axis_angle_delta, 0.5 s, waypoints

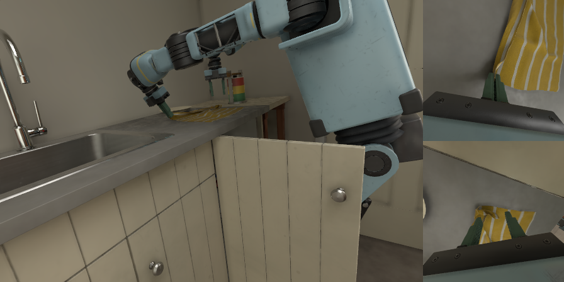R 545 -149 995, -3 0 -100, -86 -51 2, 50. L 625 142 938, -23 -41 -88, -97 7 22, 2. Base. Camera -97 839 1064, 57 -78 -26, -82 -56 -12

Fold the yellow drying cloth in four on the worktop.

right position: -0.4 0.0 -0.2; rotation: 0.00 -0.09 1.00 17.0
left position: 0.7 -0.1 -0.1; rotation: -0.10 -0.99 -0.08 0.8; gripper: 2.3
base: 0.0 0.0 0.0
